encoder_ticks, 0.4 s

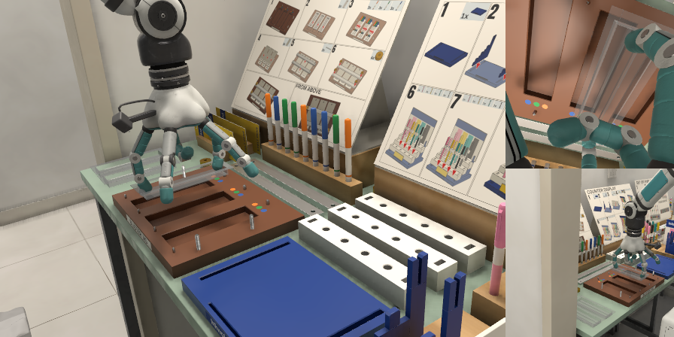R joints 16 12 124 -5 43 -66, 466 -130 80, 0 -6 -100, 59 80 -5, 121, tips 0 -119 127, 62 -22 147, -13 -17 94, -40 53 146, -111 -36 129. Torso joints 571. Base. Camera 205 -822 392, 45 81 -39, 85 -52 -9
2230,2186,3456,1995,2541,1293,121,0,-119,127,62,-22,147,-13,-17,94,-40,53,146,-111,-36,129,571,0,0,2048

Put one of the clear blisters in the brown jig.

2338,2259,3400,1988,2517,1191,132,0,-119,127,77,-31,144,-13,-17,94,-53,64,144,-112,-36,129,571,0,0,2048
